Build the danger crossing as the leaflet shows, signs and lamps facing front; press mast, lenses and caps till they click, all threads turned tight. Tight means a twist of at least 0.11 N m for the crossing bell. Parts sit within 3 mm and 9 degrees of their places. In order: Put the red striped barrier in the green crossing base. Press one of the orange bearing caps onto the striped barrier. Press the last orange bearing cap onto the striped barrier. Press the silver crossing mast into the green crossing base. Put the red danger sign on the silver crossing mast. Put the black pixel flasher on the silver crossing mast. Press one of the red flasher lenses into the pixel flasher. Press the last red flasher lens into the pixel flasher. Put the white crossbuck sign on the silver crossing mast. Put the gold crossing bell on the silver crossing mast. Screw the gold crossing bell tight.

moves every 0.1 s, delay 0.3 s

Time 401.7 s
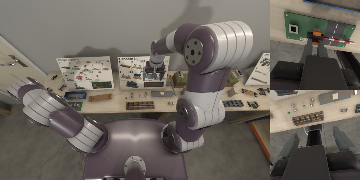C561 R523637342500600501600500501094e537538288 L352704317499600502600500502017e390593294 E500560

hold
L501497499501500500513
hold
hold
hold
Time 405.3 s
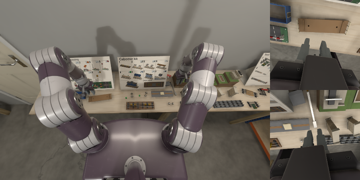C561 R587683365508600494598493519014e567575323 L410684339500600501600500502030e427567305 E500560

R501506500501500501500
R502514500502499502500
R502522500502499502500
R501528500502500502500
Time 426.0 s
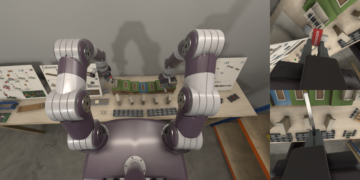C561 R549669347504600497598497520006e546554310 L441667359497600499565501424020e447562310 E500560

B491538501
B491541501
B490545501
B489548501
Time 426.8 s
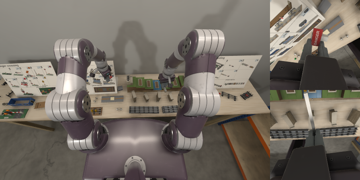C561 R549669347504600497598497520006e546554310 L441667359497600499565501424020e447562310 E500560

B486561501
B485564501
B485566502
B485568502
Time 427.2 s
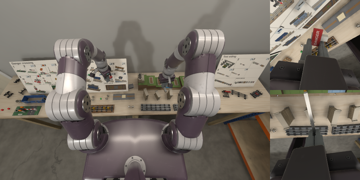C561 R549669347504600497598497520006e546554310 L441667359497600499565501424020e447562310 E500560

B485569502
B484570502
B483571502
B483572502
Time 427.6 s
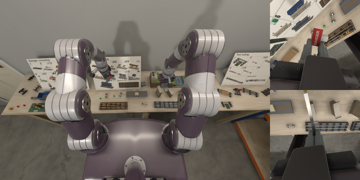C561 R550669348504600497598496520006e546554310 L441667359497600499565501424020e447562310 E500560

B484574502
B484574502
B483575502
B483574502
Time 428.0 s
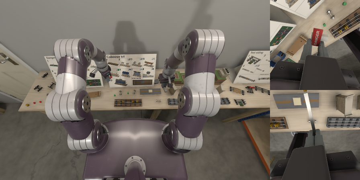C561 R550669348504600498598497520006e546554310 L441667359497600499565501424020e447562310 E500560

B483575502
B483574502
B483574502
B483574502
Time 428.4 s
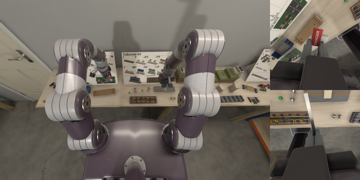C561 R550669347504600497598496520006e546554310 L441667359497600499565501424020e447562310 E500560

B484571502
B484571502
B485569502
B485568502
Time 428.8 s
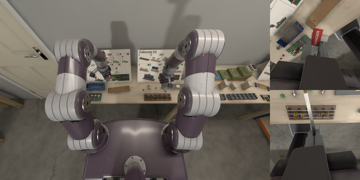C561 R550669348504600497598496520006e547554310 L441667359497600499565501424020e448562310 E500560

B485566502
B485564502
B486562502
B487559501
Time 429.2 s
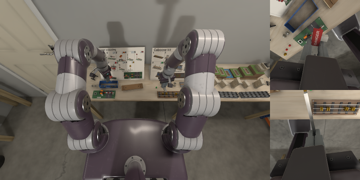C561 R550669348504600497598496520006e547554310 L441667359497600499565501424020e448562310 E500560

B488556501
B488554501
B488551502
B489548502
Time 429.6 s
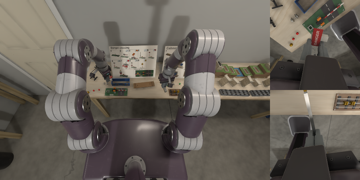C561 R550669348504600497598496520006e547554310 L441667360497600499565501424020e448562310 E500560

B490546501
B490543501
B491539501
B492535501
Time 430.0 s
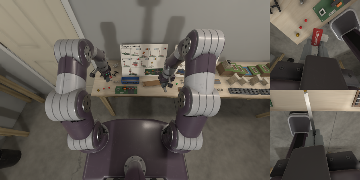C561 R550669348504600498598496520006e547554310 L441667359497600499565501424020e448562310 E500560

B493531501
B494528501
B495524500
B496520500
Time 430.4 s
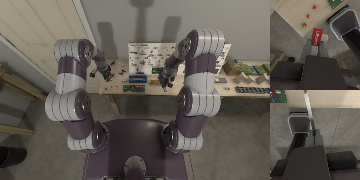C561 R550669348504600497598496520006e547554310 L441667359497600499565501424020e448562310 E500560

B496516501
B497512501
B498508500
B499504500
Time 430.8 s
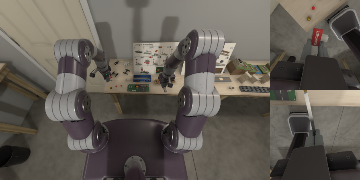C561 R550669348504600497598496520006e547554310 L441667359497600499565501424020e448562310 E500560

hold
hold
hold
hold
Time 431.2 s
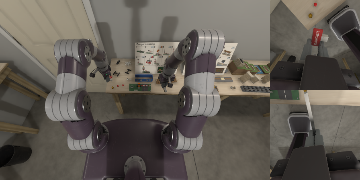C561 R550669348504600497598496520006e547554310 L441667359497600499565501424020e448562310 E500560

hold
R495501501503500498500 L500501504500498498500
R490503504507501497500 L500503510500495496500
R483506507512502498500 L500506515500492494500
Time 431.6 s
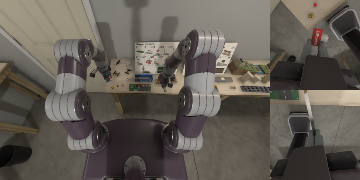C561 R550669348504600497598497520006e546554310 L441667359497600499565501424020e447562310 E500560

R477508509516501500500 L500507518500491491500
R474508509516500504500 L501507520500490489500
R473507508515499509500 L501507520500490488500
R473507508515497511500 L501506519500490490500
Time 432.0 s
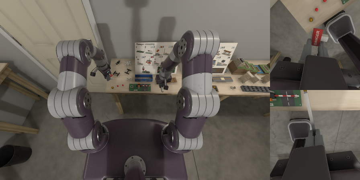C561 R543672351507599513598491517006e541554309 L441670366506600498572495431020e444567315 E500560

R473508508516496512500 L501506516500491492500
R472508508517497509500 L501505512500493494500
R473508509517498506500 L500503509500495496500
R475507510518499503500 L500500505
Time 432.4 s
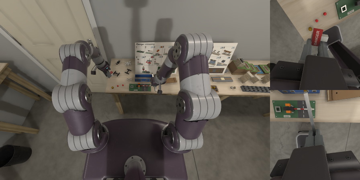C561 R531675355492594535598501520006e539557309 L441673374521598499580483442020e440574320 E500560

R476507510519501500500
R477508510520502499500 L501499499500500500500
R478507511520502499500
R478507511519502499500
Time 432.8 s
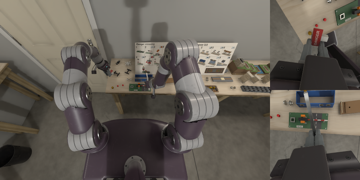C561 R519679359487581557598501521006e531565311 L441674377524597500582480446020e439577322 E500560

R479507510519502499500
R480507510520503500500
R481506510519503500500
R481506509519504501500
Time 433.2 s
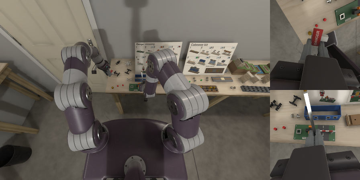C561 R509682364489562577598495517006e518578313 L441674377524597500582480446020e439577322 E500560

R482507509519505501500
R483508509518505501500
R484507508518505502500
R484507508518506502500
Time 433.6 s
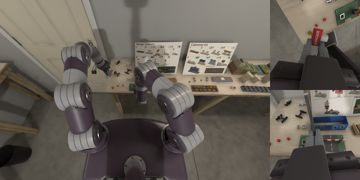C561 R501686369494539592599493510006e506595312 L441674377524597500582480446020e439577322 E500560

R484509508518506503500
R485512507516505503500
R487515505513504503500
R492516503509502502500
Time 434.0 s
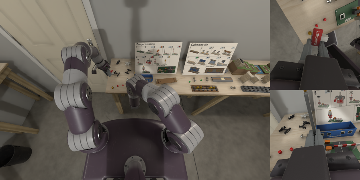C561 R493689373501513599600496499006e498614309 L441674377524597500582480446020e439577322 E500560

R498514500
R501508499501500501500
hold
hold
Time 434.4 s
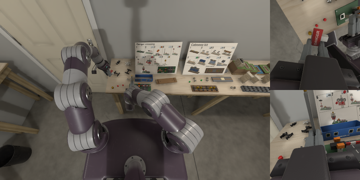C561 R489696375504500600600499496006e496629306 L442674377524597500582480446020e439577322 E500560

hold
hold
hold
R502499499
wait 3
